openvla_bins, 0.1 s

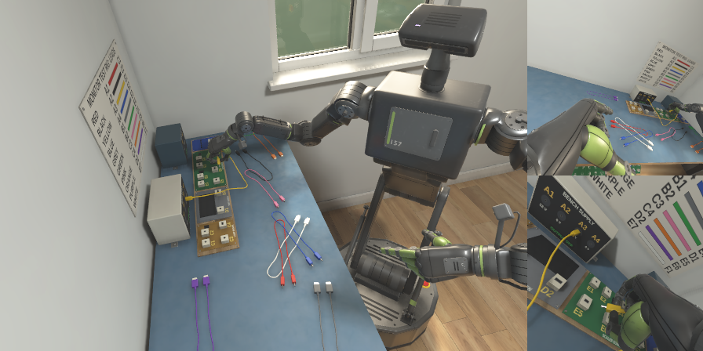R -191 -56 1345, -9 67 73, -98 6 -18, 1, tips 18 34 106, 20 56 109, 7 45 63, -10 43 56, -22 42 51. L 322 151 725, -27 -12 95, 93 -30 23, 72, tips 15 12 123, 15 -106 124, 6 -43 75, -10 -40 66, -22 -39 60. Base. Camera 898, -9 -76 -65

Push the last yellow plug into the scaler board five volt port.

124 129 125 128 106 116 0 128 128 128 128 128 128 128 128 128 128 128 128 128 128 128 128 128 128 128 128 128 191 128 128 128 128 128 128 128 128 128 128 128 128 128 128 128 128 128 128
